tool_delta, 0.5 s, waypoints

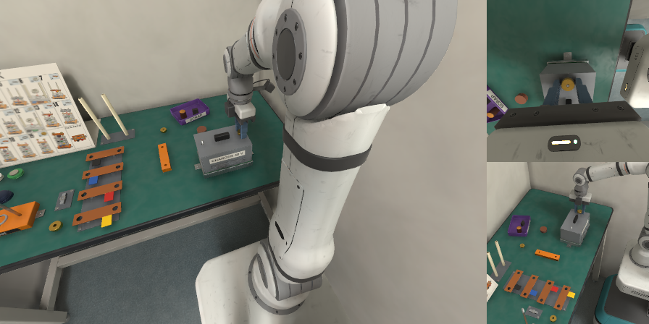R -8 433 497, 0 100 1, 39 0 -92, 31. Camera 555, 0 77 64, 100 0 0

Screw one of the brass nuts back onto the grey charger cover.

R500500500500500367500
